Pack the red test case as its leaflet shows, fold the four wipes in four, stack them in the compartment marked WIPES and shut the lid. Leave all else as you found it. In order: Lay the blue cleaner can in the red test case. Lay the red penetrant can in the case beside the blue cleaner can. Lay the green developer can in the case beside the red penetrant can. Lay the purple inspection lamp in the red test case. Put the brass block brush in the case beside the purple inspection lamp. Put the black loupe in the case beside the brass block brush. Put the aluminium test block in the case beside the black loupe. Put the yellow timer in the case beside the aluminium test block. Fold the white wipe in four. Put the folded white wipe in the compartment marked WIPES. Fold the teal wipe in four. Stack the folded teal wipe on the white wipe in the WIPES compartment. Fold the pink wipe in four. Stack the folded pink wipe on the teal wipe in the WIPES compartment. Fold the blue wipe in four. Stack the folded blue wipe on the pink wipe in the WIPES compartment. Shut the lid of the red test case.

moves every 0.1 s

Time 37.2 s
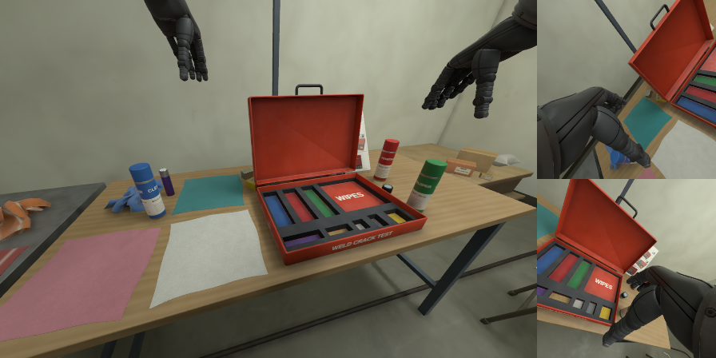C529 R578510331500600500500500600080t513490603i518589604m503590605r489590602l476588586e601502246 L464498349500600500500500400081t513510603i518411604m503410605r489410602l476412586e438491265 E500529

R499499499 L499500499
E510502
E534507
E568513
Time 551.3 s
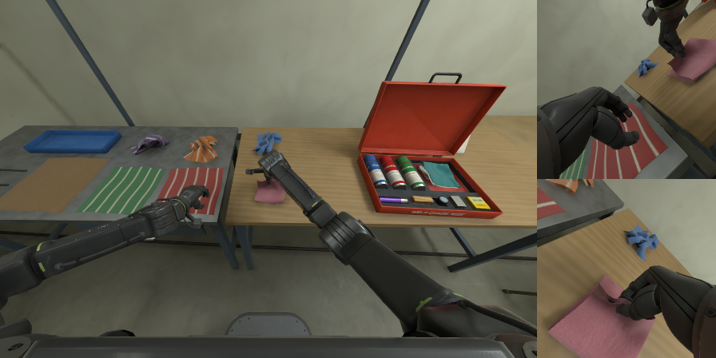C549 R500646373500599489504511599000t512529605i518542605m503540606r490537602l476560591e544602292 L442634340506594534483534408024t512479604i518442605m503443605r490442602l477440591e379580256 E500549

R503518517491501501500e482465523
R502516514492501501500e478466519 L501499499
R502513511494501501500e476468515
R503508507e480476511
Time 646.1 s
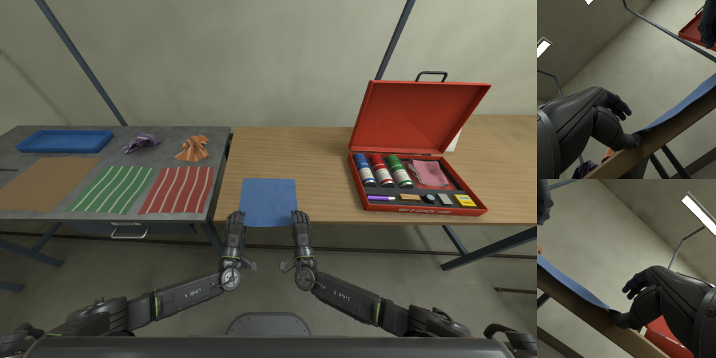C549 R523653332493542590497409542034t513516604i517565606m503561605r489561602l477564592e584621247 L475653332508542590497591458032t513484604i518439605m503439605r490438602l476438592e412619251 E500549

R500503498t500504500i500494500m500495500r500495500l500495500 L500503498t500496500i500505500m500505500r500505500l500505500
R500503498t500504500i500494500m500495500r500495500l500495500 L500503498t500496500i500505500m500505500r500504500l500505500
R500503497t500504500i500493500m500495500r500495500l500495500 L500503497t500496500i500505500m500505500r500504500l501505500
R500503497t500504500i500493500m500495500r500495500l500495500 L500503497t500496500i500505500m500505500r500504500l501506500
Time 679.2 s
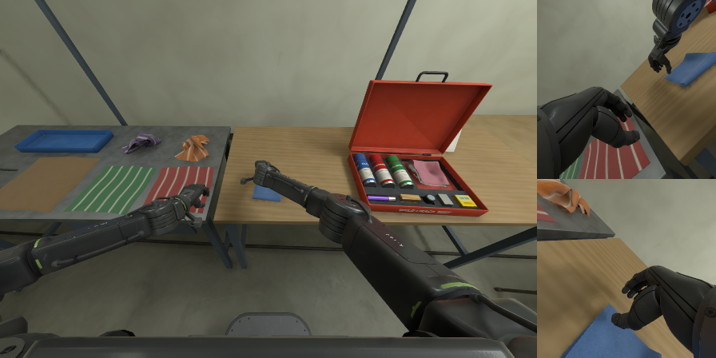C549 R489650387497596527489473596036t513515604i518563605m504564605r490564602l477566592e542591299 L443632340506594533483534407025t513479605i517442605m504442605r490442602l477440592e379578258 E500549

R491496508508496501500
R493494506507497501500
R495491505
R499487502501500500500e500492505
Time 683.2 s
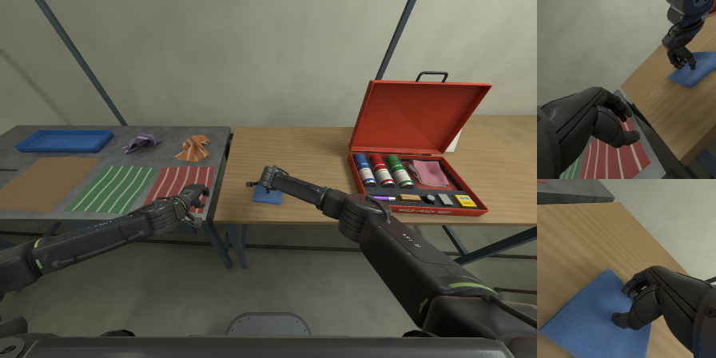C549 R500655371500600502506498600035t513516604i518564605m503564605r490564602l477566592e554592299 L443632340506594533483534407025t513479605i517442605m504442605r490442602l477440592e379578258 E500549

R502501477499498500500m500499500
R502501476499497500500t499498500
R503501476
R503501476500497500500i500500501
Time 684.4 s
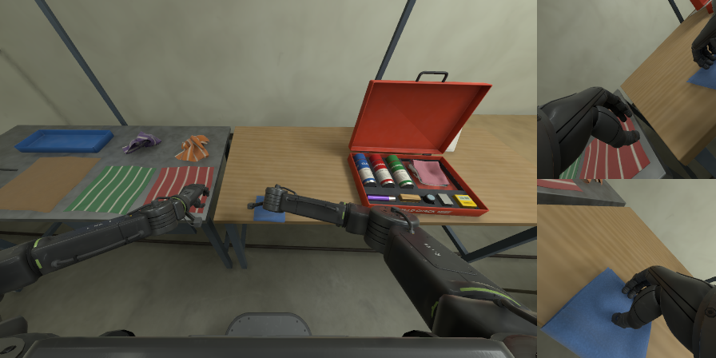C549 R501655350500600502498498600035t512516605i518563605m503563605r490564602l477566592e569597294 L443632340506594533483534407025t513479605i517442605m504442605r490442602l477440592e379578258 E500549

R502501483
R502501486i500501500
R501498491500499500500t501497499
R501494494
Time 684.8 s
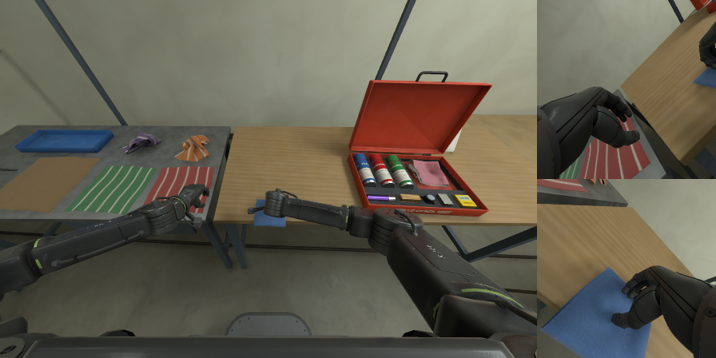C549 R501655346500600501497499600036t513515605i518563605m503563605r490564602l477566592e571597293 L443632340506594533483534407025t513479605i517442605m504442605r490442602l477440592e379578258 E500549

R501489497m501500500
R501485499t500501500
R501483499
R501482499
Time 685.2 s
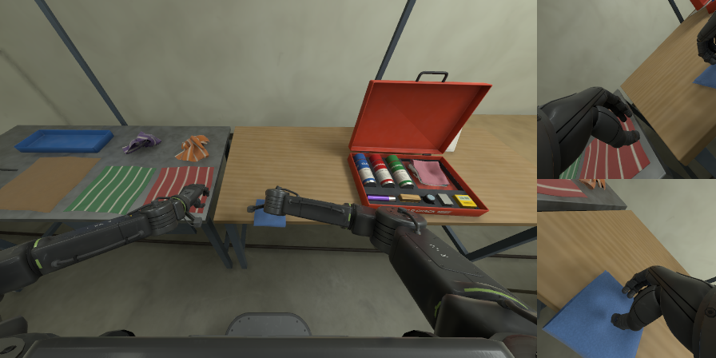C549 R501651345500600501496499600036t513514604i518564605m504563605r490564602l477566592e572596293 L443632340506594533483534407025t513479605i517442605m504442605r490442602l477440592e379578258 E500549

R501484499m499500500
R501487499
R501492499
R501495499
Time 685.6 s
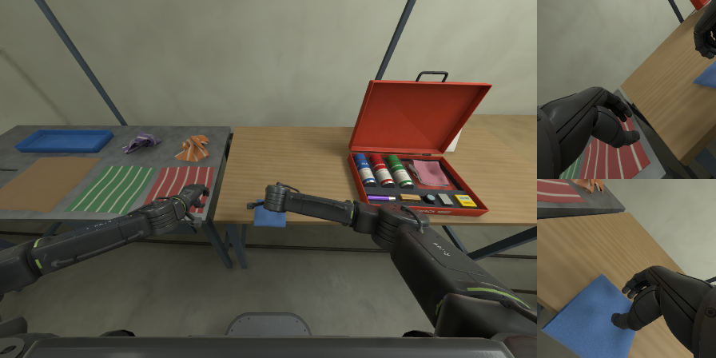C549 R501647345500600501496499600036t513515604i518564605m503563605r490564602l477566592e573595294 L443632340506594533483534407025t513479605i517442605m504442605r490442602l477440592e379578258 E500549

hold
hold
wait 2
Re497512492
R500500499e493526482
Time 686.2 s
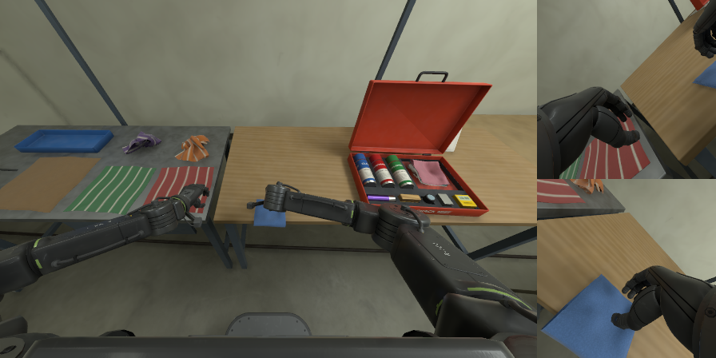C549 R501646345500600501496499600036t513515604i518564605m503563605r490564602l477566592e573595294 L443632340506594533483534407025t513479605i517442605m504442605r490442602l477440592e379578258 E500549

Re488537473
R501500499e483540468
Re479540465
Re476536465
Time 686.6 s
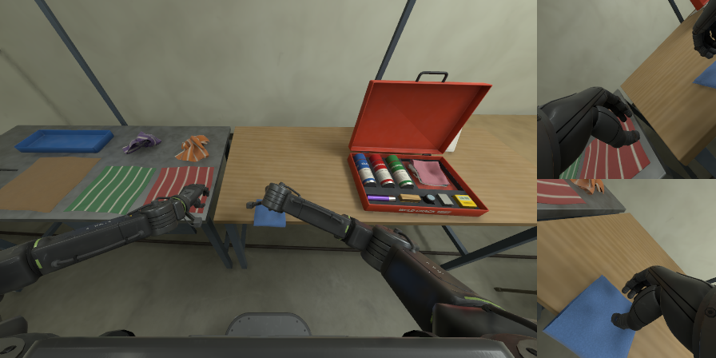C549 R501646346500600501496499600036t513515604i518564605m503563605r490564602l477566592e569608284 L443632340506594533483534407025t513479605i517442605m504442605r490442602l477440592e379578258 E500549

R503500497502501500500t500494500i500506500m500506500r500506500l500506500e481528471
R503499493506501500500t500490500i500510500m500510500r500510500l500508500
R502498487511501500500
R501497481515501500500
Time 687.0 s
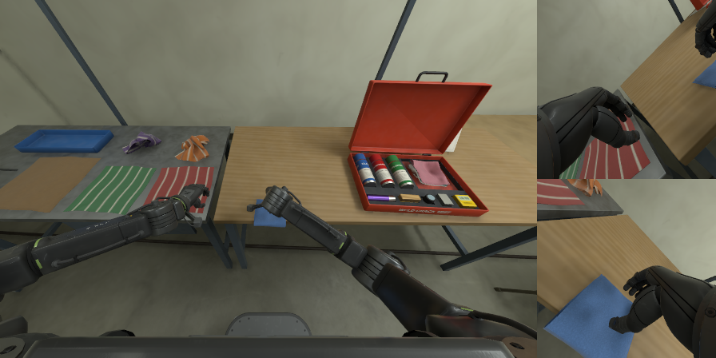C549 R501646345500600504497496600050t513508604i518571605m503571605r490571602l477572592e565615276 L443632340506594533483534407025t513479605i517442605m504442605r490442602l477440592e379578258 E500549

R500496476519502500500
R500495473521502500500
R500495473521502501500
R500495473521502501500e506515465
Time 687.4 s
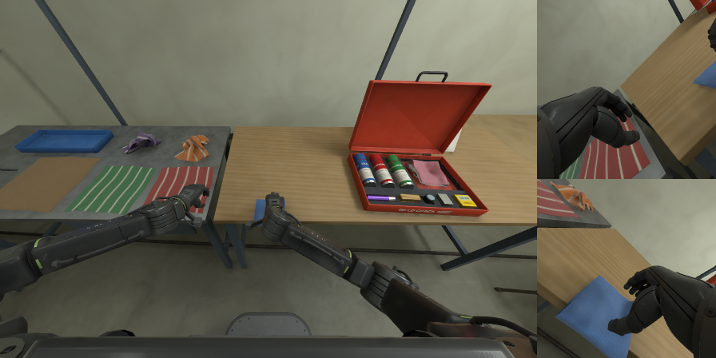C549 R501645337500596528499472596056t513505604i518574605m503573605r490574602l477574592e569619267 L443632340506594533483534407025t513479605i517442605m504442605r490442602l477440592e379578258 E500549

R500498473521502501500e502516459
R500501473522501500500e499517454
R500505473522501500500e498514452
R500509473522500500500e499511456
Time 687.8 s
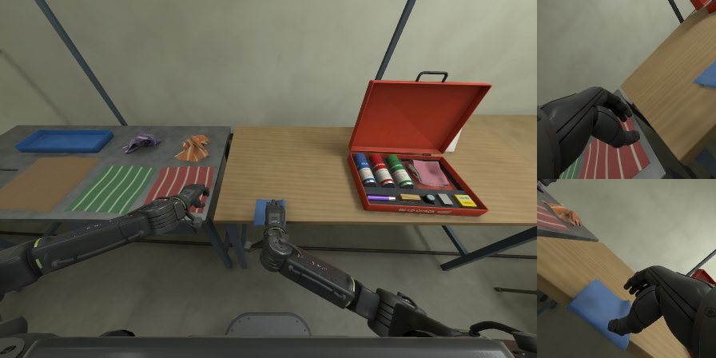C549 R501644330500587550501450587056t513505604i518574605m503573605r490574602l477574592e569625253 L443632340506594533483534407025t513479605i517442605m504442605r490442602l477440592e379578258 E500549

R500512474522500500500
R500514475522500499500
R500515477522500499500
R500516479521500500500
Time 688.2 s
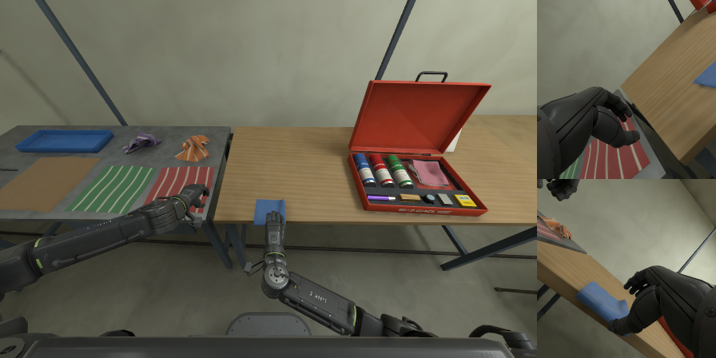C549 R501647323501574567501433574056t513505604i518574605m503573605r490574602l477574592e570627243 L443632340506594533483534407025t513479605i517442605m504442605r490442602l477440592e379578258 E500549

R500517485519499500500
R500519491518499500500e491502493
R500520497517500500500e485503494
R501521502516500500500e480504495
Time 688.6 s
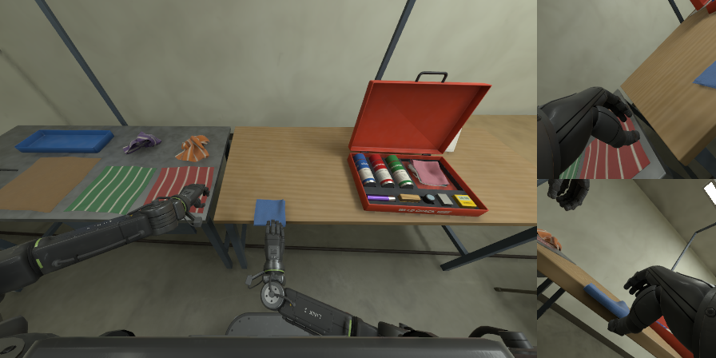C549 R501654319501556583501417556056t513505604i518574605m503573605r490574602l477574592e567627240 L443632340506594533483534407025t513479605i517442605m504442605r490442602l477440592e379578258 E500549

R501520505513500500500e480504500
R501517508510499500500
R501511511507499500500
R501506514504500500500
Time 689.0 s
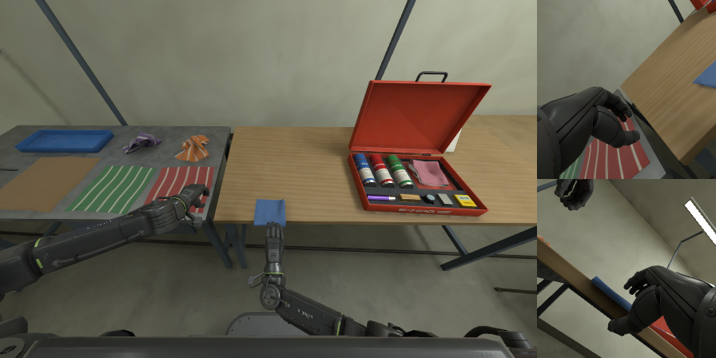C549 R501659322500544590500410544056t513505604i518574605m503573605r490574602l477574592e562628241 L443632340506594533483534407025t513479605i517442605m504442605r490442602l477440592e379578258 E500549

R501502516502500500500
R501501517
R501500518
R501499517
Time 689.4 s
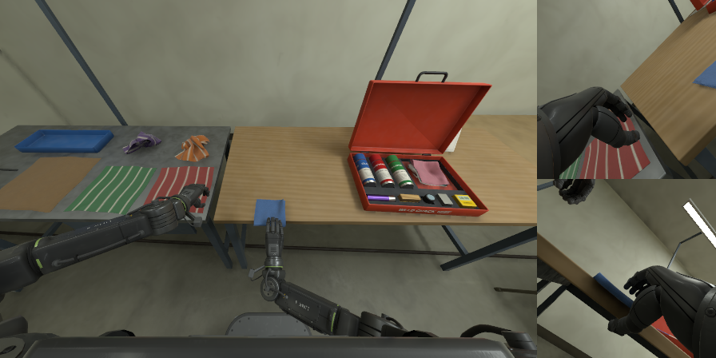C549 R501660328500542591500409542056t513505604i518574605m503573605r490574602l477574592e560628245 L443632340506594533483534407025t513479605i517442605m504442605r490442602l477440592e379578258 E500549

R501499516
R501499513
R501500509
R501499505
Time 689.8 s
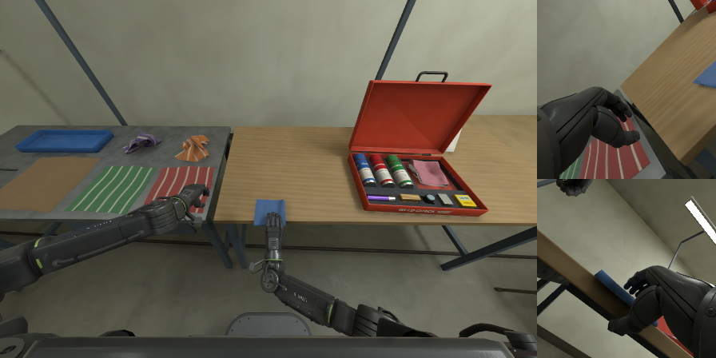C549 R501660332501542591500409542056t513505604i518574605m503573605r490574602l477574592e558627248 L443632340506594533483534407025t513479605i517442605m504442605r490442602l477440592e379578258 E500549

hold
hold
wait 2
R500498500
R500495500
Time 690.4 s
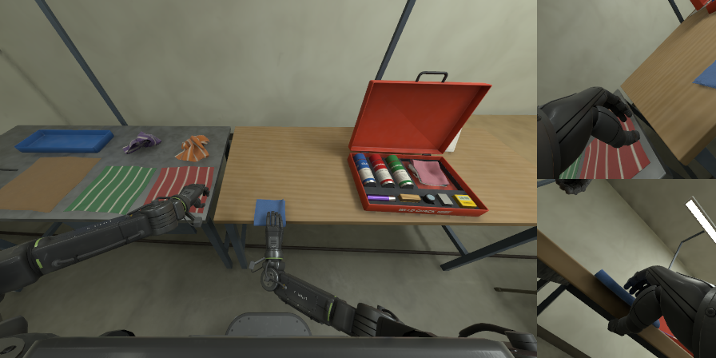C549 R501660333500542591500409542056t513505604i518574605m503573605r490574602l477574592e558627249 L443632340506594533483534407025t513479605i517442605m504442605r490442602l477440592e379578258 E500549

R501492500
R501490499
R502490499
R501490499
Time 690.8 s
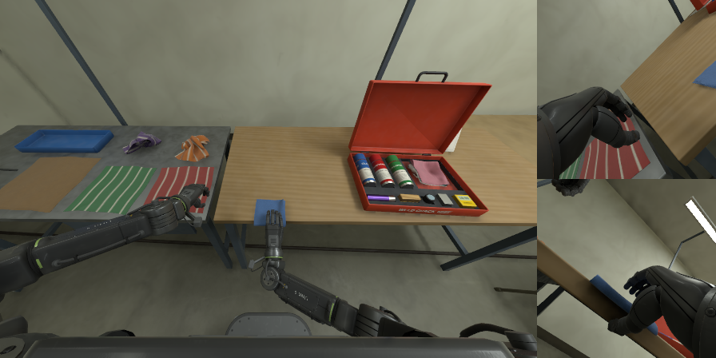C549 R501657333500542591500409542056t513505604i518574605m503573605r490574602l477574592e559627248 L443632340506594533483534407025t513479605i517442605m504442605r490442602l477440592e379578258 E500549

R501490499
R501490499
R501490499
R501490499
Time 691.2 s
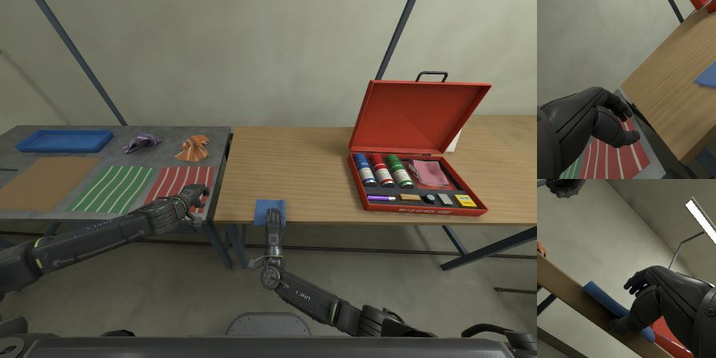C549 R501654333500543591500409543056t513505604i518574605m503573605r490574602l477574592e561627247 L443632340506594533483534407025t513479605i517442605m504442605r490442602l477440592e379578258 E500549

R501490499
R501492499
R501493499t500504500i500496500m500497500r500497500l500498500
R500497499t500507500i500494500m500495500r500495500l500495500
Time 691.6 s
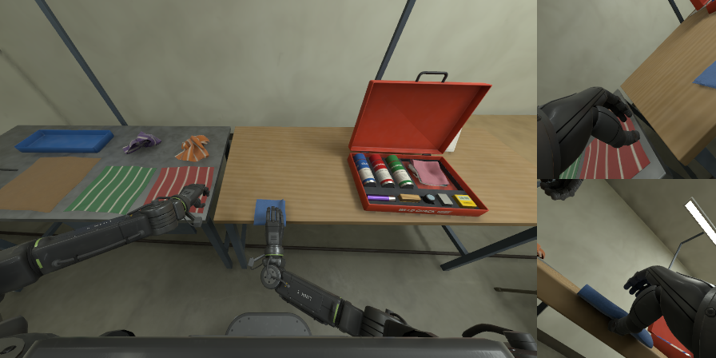C549 R501651333500542591500409542054t513506604i518573605m503573605r490573602l477573592e562627247 L443632340506594533483534407025t513479605i517442605m504442605r490442602l477440592e379578258 E500549

R500500498i500494500r500495500
R500502498t499505500i500494500m500495500r500495500l500496500
R501503497t499504500i500495500m500495500r500495500l500496500
R501503497t500504500i500495500m500495500r500495500l500496500
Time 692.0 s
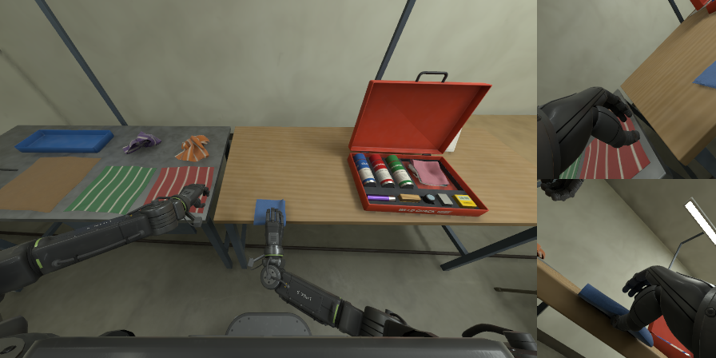C549 R501652333500542591500409542040t512513604i518565605m503566605r490566602l477567592e562627247 L443632340506594533483534407025t513479605i517442605m504442605r490442602l477440592e379578258 E500549

R501503497t500504500i500496500m500495500r500495500l500496500
R501503498t500504500i500496500m500495500r500495500l500496500
R501503498t500504500i500496500m500495500r500495500l500496500
R501503498t500504500i500496500m500495500r500495500l500495500
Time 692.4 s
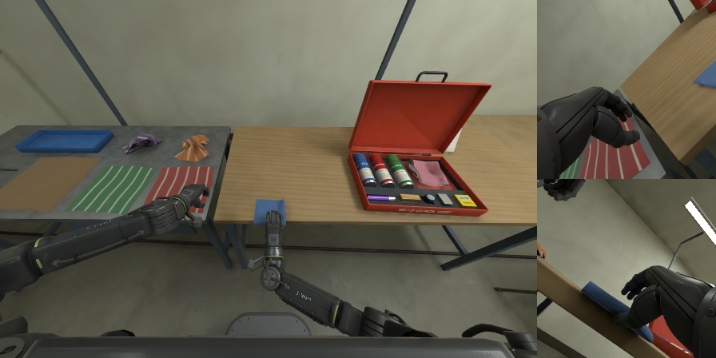C549 R501653333500542591500409542030t513517604i518560605m503560605r490560602l477562592e561627247 L443632340506594533483534407025t513479605i517442605m504442605r490442602l477440592e379578258 E500549

R501503497t500504500i500496500m500495500r500495500l500495500
R501503497t500504500i500496500m500495500r500495500l500495500
R501503497t500504500i500496500m500495500r500495500l500495500
R501503497t500504500i500496500m500495500r500495500l500495500
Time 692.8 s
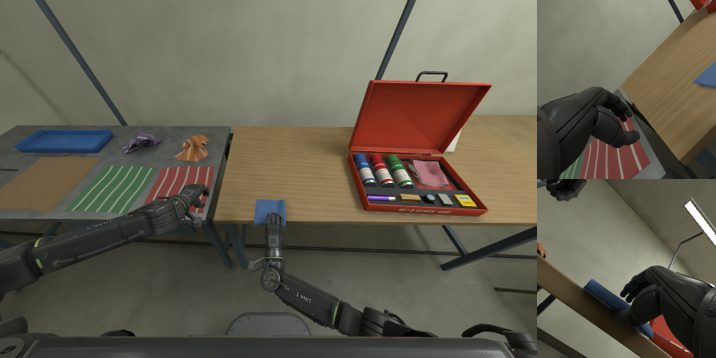C549 R501654332500542591500409542021t513521604i518555605m503554605r490555602l477556592e561627247 L443632340506594533483534407025t513479605i517442605m504442605r490442602l477440592e379578258 E500549

R501503498t500504500i500496500m500495500r500495500l500494500
R501503498t500504500i500496500m500495500r500495500l500494500
R500503498t500505500i500496500m500495500r500495500l500494500
R500503497t500505500i500496500m500495500r500495500l500494500
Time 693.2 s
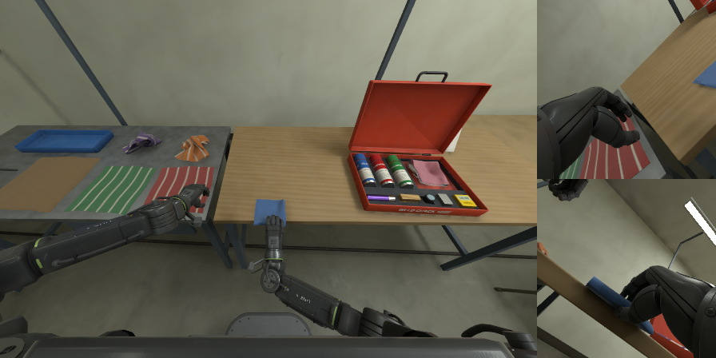C549 R501655331500542591500409542011t513526605i518550605m503548605r490548602l477549592e561628247 L443632340506594533483534407025t513479605i517442605m504442605r490442602l477440592e379578258 E500549

R501503497t500505500i500496500m500495500r500495500l500494500
R501504497t500505500i500495500m500495500r500495500l500494500
Rt500505500i500495500m500495500r500495500
R501502498t500506500i500495500m500494500r500495500
